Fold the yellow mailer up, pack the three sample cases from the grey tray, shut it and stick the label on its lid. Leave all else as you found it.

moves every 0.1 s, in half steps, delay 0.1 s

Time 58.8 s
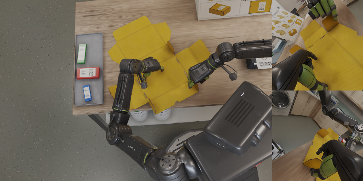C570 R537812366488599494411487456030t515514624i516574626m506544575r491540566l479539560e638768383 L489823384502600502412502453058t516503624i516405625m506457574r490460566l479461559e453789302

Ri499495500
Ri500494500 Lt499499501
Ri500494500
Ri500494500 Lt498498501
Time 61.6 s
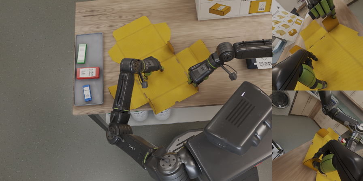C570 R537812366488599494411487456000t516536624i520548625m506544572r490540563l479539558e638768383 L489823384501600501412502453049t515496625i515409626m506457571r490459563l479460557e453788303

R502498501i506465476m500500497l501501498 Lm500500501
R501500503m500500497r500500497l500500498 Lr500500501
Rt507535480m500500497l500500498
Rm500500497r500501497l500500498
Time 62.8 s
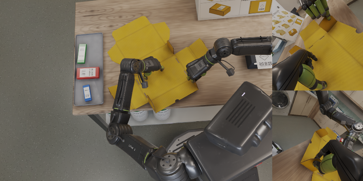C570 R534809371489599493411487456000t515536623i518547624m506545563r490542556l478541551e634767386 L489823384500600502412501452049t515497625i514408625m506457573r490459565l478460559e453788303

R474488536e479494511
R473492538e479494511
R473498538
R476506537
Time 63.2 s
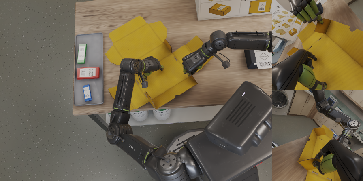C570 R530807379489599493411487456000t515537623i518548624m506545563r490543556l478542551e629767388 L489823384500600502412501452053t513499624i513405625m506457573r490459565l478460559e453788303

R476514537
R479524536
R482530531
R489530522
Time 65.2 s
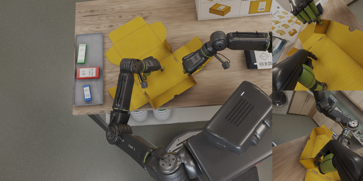C570 R531808377488599495411487456000t512538623i517549625m506545563r490543556l478542551e631767387 L489823384501600502412502453054t513500624i516406625m506457573r490459565l478460559e453789303

R503488495t500497500i499503500
R504458498t501496500i499506500m500500501r500500501
R502436497t502482500i498522499m500499505r500498503l501499504e501466510
R494462464505500499500t502472501i498531500m500499504r500498506l500499503e492478509
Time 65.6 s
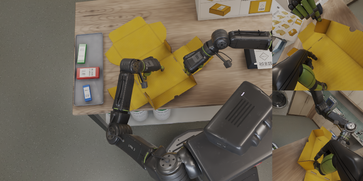C570 R532800376488599494411486456006t513530623i516558625m506544565r490542557l478541552e631763388 L489823384501600502412502453054t513500624i515406625m506457573r490459565l478460559e453789303

R484502425511502497500t502479501i499527500m500497505r500499504l501498506e482500508
R478520408513500498500i500514500m500500506
R479526406513500498500i500504500m500500506r500500502l501499504
R478536415511500497500m500501504l500500502
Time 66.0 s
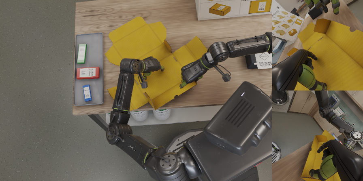C570 R528803358490599503411492455039t515509624i515584625m506543572r490541562l479539558e625765390 L489823384501600502412502453054t513500624i515406625m506457573r490459565l478460559e453789303

R475548429508500498500r500500502
R473566451r500500502l500500501
R473576475r500500502
R483552490r500500502
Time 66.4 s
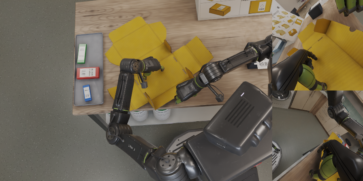C570 R522817348491599507411495455040t515509624i515584625m506543574r490540564l479539560e615775388 L489823384501600502412502453054t513500624i515406625m506457573r490459565l478460559e453789303

R495518497
hold
hold
hold
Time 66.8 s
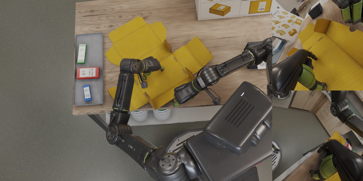C570 R521819347491599507411495455040t515509624i515584625m506543574r490541566l479539560e614777388 L489823384501600502412502453054t513500624i515406625m506457573r490459565l478460559e453789303

R496496514500496500500
R494494526500492500500
R492492533500492500500
R491490532500494500500
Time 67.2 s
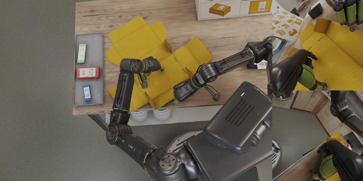C570 R520818352490599506413495451040t515509624i515584625m506543574r490541566l479539560e615774389 L489823384501600502412502453054t513500624i515406625m506457573r490459565l478460559e453789303

R489486526500496500500
R487480522
R485478526
R484480528
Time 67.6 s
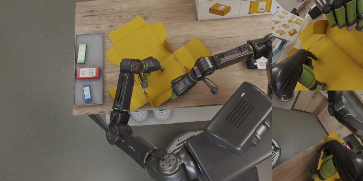C570 R518814357490599506414494449040t516509624i516584625m506543574r490541566l479539560e613771390 L489823384501600502412502453054t513500624i515406625m506457573r490459565l478460559e453789303

R483486529t498500500
R482490531
R479496532i499500500
R479500532
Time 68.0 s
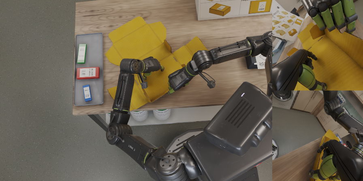C570 R514812363490599506414494450040t516509624i516584625m506543574r490541566l479539560e611769391 L489823384501600502412502453054t513500624i515406625m506457573r490459565l478460559e453789303

R484504528t497500500i498500500e489494503
R488512521e492496502
R492514514
R495514509t498501500
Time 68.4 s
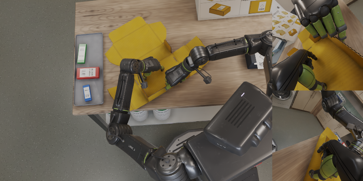C570 R512813366490599506414494449040t515509624i515584625m506543574r490541566l479539560e609769392 L489823384501600502412502453054t513500624i515406625m506457573r490459565l478460559e453789303

R496516507
R497516505
R499518506
R499522506498502496500
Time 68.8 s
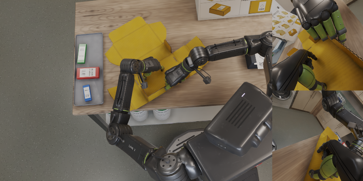C570 R512814366489599506414493449040t515509625i516584625m506543573r490541566l479539560e609770391 L489823384501600502412501453054t512500624i515406625m506457573r490459565l478460559e453789303

R500526504492502490500m500500502
R501530503488500488500
R502534504488500486500i498502500m500501503
R503538502489502484500t499501499i499502500
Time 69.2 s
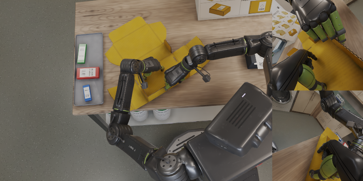C570 R512814366491600498414492449039t514509625i514584625m506543572r490541566l479539560e608770391 L489823384501600502412502453054t512500624i515406625m506457573r490459565l478460559e453789303

R503538502492502486500i500502500
Rm500501504
Rt501499500i501501500m500501505
Rt501499501i501500500
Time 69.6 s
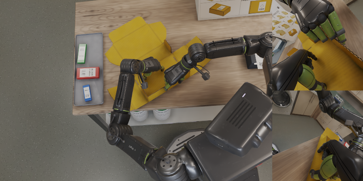C570 R512814366492600495414491450040t514509624i515585625m506543572r490541566l479539560e608771391 L489823384501600502412502453054t512500624i514406625m506457573r490459565l478460559e453789303

Ri501499500 L496522495
Rm499502506 L493514496496496502500t503502501i501498501m500500501r500500501
L490506497496494502500t503505500i501496500
L490498501497494501500t501505500i500496500m500500502l500501501
Rm500502507 L491486504497492501500i500497500m500500501
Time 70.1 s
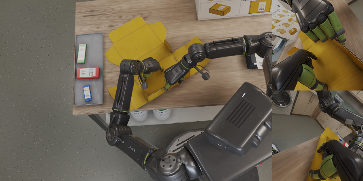C570 R512814366492600495414490450040t515509625i515585625m506543572r490541566l479539560e608771391 L488823383500600501414501450060t515505624i515402625m506457574r490459565l478461559e452789302

L492466505t500502500
L495454501500496500500
Rm500503508 L496466500
hold
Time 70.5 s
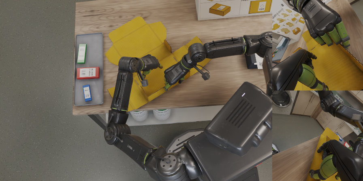C570 R512814366492600495414491450040t515509625i515585625m506543572r490541566l479539560e608771391 L487816384500600501415500447063t515507624i515400625m506457574r490459565l478461560e451786303

hold
L496500502
Rm501503509 L496494502t500494500i500504500
L497458501t500488500i500510500
L492426502t500489500i500511500
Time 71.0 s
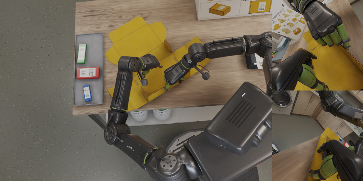C570 R512814366492600495414491450040t515509625i515585625m506543573r490541566l479539560e608771391 L487814384500600500415500447058t515503625i515403626m506457574r490459566l478461560e450784304

L462438510502498497500t500490500i500510500
L429472518504498493500t500489500i500510500
Rm499503510 L408492522506498490500t500490500i500510500
L402500523507498488500t500491500i500510500
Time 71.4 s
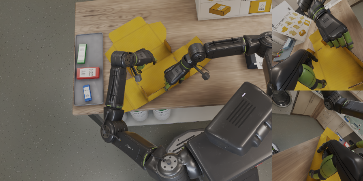C570 R512814366493600495414491450040t515509625i515585625m507543573r490541566l479539560e608771391 L477803386503600503416504446036t515488625i515417626m506457574r490459566l478461560e447779305

L400502524507496488500t500491500i500512500
L408500522506496490500t500491500i500506500
L441502514t500500499i500504500
Rm499503511 Lt501491498i501513497m500500499l501499499
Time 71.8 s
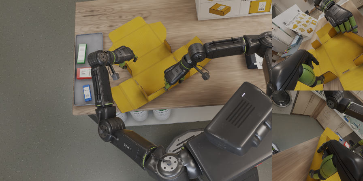C570 R512814366493600495414491450040t515509625i515585625m507543573r490541566l479539560e608771391 L458803391512599508418514444020t515478625i515428626m506457574r490459566l478461560e447775307

L497500501t500497500i500503500m500499500l501500500
Rt500502500i500496500m499501504 Lt501488498i501512497m500500499r500500499l500500499
Rt501508500i501491500m499501500r500500498l500500498 Lt499501501i499496501m500500501r500501501l500500501
Rt501513499i501487499m499500498r500500497l501500497 Lt500503501
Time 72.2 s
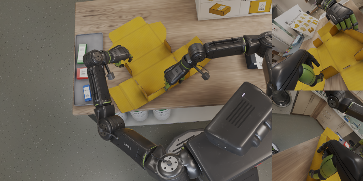C570 R512814366493600495414491450038t515510625i515582625m507543572r490541566l479539560e608771391 L457803391511599508418514445008t516470623i516439624m506457573r490459565l479461559e447775307

Rt500508499i500494499m500500497 L496502502r500500501
Rt499501500i499501500m500500497r500500497l501501497 L496504502t500502500
Rt499496500i500506501m500500497r500500497 Li500499500l500500499
Rt499495500i500506501m500500497
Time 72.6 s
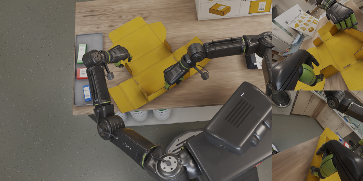C570 R511814366492600494414490450027t516517624i516575625m506544569r491540562l479540556e608771391 L456804392511599508418514445015t515475624i515432626m506457575r490460566l479461560e447774307

Rt499496500i500506500m500500499r499501499l500500499
Rt499496500i499504500r499501501l499500500
Ri499504500m500499502r500500502l500500501 L501502503
Rt499497500l500500502 L501518503
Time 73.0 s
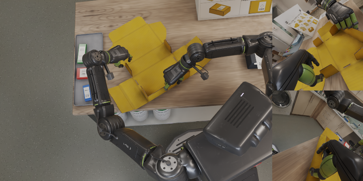C570 R511814366492600494414490450034t516513624i516580625m506544569r490541561l478540555e608771391 L456804392511599508418514445015t515475624i515432625m506457575r490460566l479461559e447775308

Rm500500502r500500502 L500534500
Rm500500502r500500502l500500502 L498542499
L498536499
Rm500500502 L498520499
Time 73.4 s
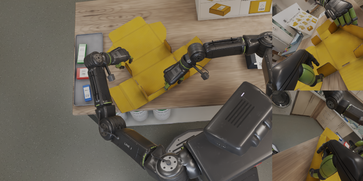C570 R511814366492600494414490450036t516512624i516582626m506544571r490541563l478540557e608771391 L457811392511599508418514445016t515475624i515432625m506457575r490460566l479461559e448778307

hold
Rr500500501 L500500500
L500500500
Rt499498500l501499501
Rm500500502
hold
Rt499499500 L501498498
hold
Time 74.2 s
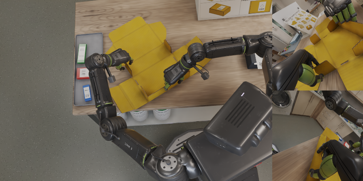C570 R511814366492600494414490450037t516511624i516582626m506543571r490541565l479539559e608771391 L457813392511599508418514445016t515475624i515432625m506457575r490460566l479461559e448778307

hold
Lt500499500i500501500
Lt500495500i500505500
Li500505500
Lt500495500i500506500
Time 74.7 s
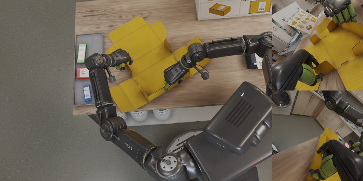C570 R511814366492600494414490450037t516511624i516582626m506543571r490541565l479539559e608771391 L457812392511599508418514444010t515471624i515436626m506457574r490460566l479461559e448778307

Lt500496500i501506500
Lt500496500i501506500
Lt500496500i501506500
Lt499496500i500506500
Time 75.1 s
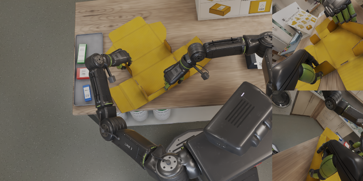C570 R511814366492600494414490450037t516511624i516582626m506543571r490541565l479539559e608771391 L457812392511599508418514444002t515466624i516443626m506457574r490460566l479461559e448778307

Lt499496500i500506500
Lt500496500i501505499
Lt500495500
Lt501496499i501505499
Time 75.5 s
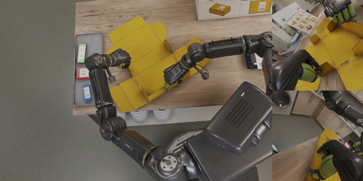C570 R511814366492600494414490450037t516511624i516582626m506543571r490541565l479539559e608771391 L457812392511599508418514444000t515463625i517447626m506457574r490460566l479461559e448778307

L500500500t502489495i502513495m500500497r500500498l500500498
Lt502482492i503521491r500500497l501500497
Lt502480491i504522490m500500497r500500497
Li503520490m500500497r500500497l501499497
Lm500500497r500500497
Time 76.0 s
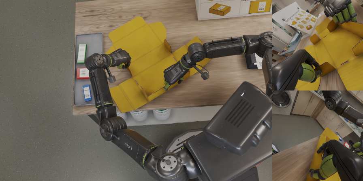C570 R511814366492600494414490450037t516511624i516582626m506543571r490541565l479539559e608771391 L457813392511599508418514444000t515462624i517450625m506457570r490460562l479460555e448778307

Lm500500497r500500497l500500498
Lm500500497r500500497l500500498
hold
L505492491m500500497r500499497l500499498e492498490
L513484482e484502476
L518480473503500502500m500500497e483512466
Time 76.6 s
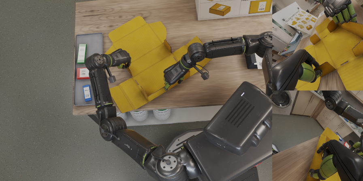C570 R511814366492600494414490450037t516511624i516582626m506543571r490541565l479539559e608771391 L457811391511599508418514444000t515461623i518449625m506456565r491459558l479460552e446778304

L522482467507500504500t503481493m500499498r499499499l500499499e483518458
L524486463511502504500
L525492461513502505500
L526498460514502508500t505481492r500499499
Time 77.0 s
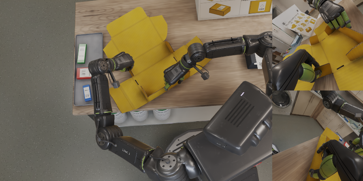C570 R511814366492600494414490450037t516511624i516582626m506543571r490541565l479539559e608771391 L461808384507599515417514445000t513461624i517449625m506456563r490458557l478458551e443782294

L528502461515500509500
L528506461517500510500
L525512461517502510500
L524516463515502509500
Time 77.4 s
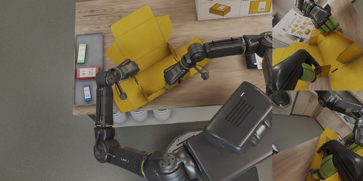C570 R511814366492600494414490450037t516511624i516582626m506543571r490541565l479539559e608771391 L466809377498596528416514447000t513461623i517449625m506456563r490458556l478458551e441787281

L525520466515502509500t506481492
L522520471520502509500
L516516477524504510500
L513510482530504513500
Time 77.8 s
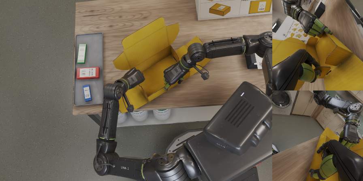C570 R511814366492600494414490450037t516511624i516582626m506543571r490541565l479539559e608771391 L469813371491591541415515449000t513461623i517449625m506456563r490458556l478458551e441790269

L510508487531504514500t507481493
L509506489531506514500
L507506488533506515500
L506504490534506513500
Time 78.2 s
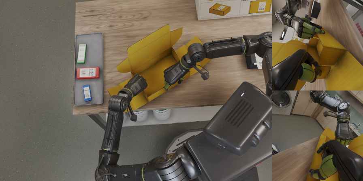C570 R511814366492600494414490450037t516510624i516582626m506543571r490541565l479539559e608771391 L470814370483577562412516455000t514461624i518449625m506456563r490458556l478458551e443793258

L507504492534506513500
L506504494533506515500t507480492i503520491
L506504494532504517500
L505506496526502515500
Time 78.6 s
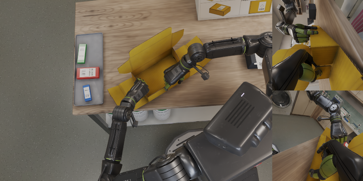C570 R511814366492600494414490450037t516510624i516582626m506543571r490541565l479539559e608771391 L470814369478556580409517463000t515462624i517449625m506456563r490458556l478458551e446794249

L504508498515502509500
L501510498509502505500
L503512499505502503500
L503510499
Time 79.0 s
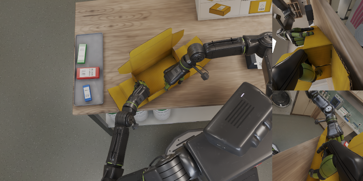C570 R511815366493600494413491451037t518510625i516582626m506544570r490541565l479539559e608771391 L470815369475545586407515465000t515462624i517450625m506456563r490458556l478458551e446794247

hold
L503510499501500503500
hold
hold
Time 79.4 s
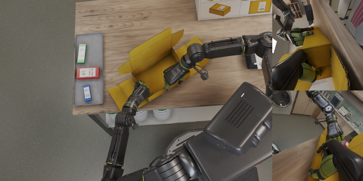C570 R511815366494600494413492451038t518510625i517582626m506544570r490541565l479539559e607771391 L470815369475546585408515465000t516462624i517450625m506456563r490458556l478458551e446794247

hold
L503514499t505483493i503515493
L503518499t504486495i502512495
L503520499t504488496i502510496
L503520499t504489497i501509497
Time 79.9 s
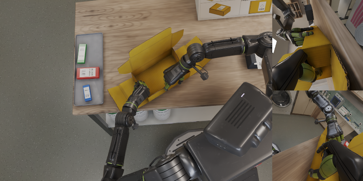C570 R511815366494600494413492451038t518510625i517582626m506544570r490541565l479539559e607771391 L470815369475546585408515465000t515462624i517449625m506456563r490458556l478458551e446794248

L503522499t501491497i502510496
Lt501492497i502509496
Li501509497
Lt502492498i501508497r500499500
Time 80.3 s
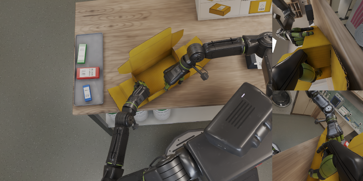C570 R511815366494600494413492451038t518510625i517582626m506544570r490541565l479539559e607771391 L470816369475547585408516465000t514462624i517449625m506456563r490458556l478458551e446794248

Lt502493498
L503522502
hold
L501522503
